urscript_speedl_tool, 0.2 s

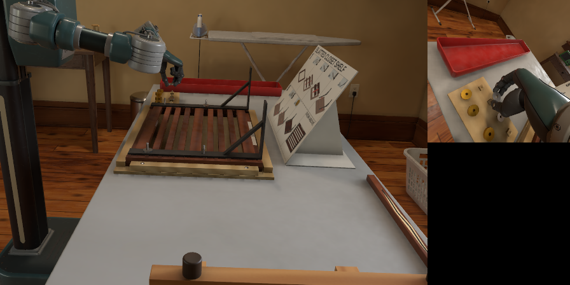R -151 397 1581, 1 100 0, 85 -1 53, 15, tips 15 31 124, 23 61 126, 6 61 125, -9 40 59, -21 39 54. Base. Camera 464, 2 38 93, 100 -5 0

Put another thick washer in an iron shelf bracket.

speedl(in_tool([-0.216, -0.143, -0.075, -0.01, 0.01, -0.29]), a=5)
rq_move(253)
set_thumb([0.000, 0.000, 0.000])
set_index([0.000, 0.000, 0.000])
set_middle([0.000, 0.000, 0.000])
set_ring([0.000, 0.000, 0.000])
set_little([-0.002, 0.005, -0.007])
set_base([0.000, 0.000, 0.00])
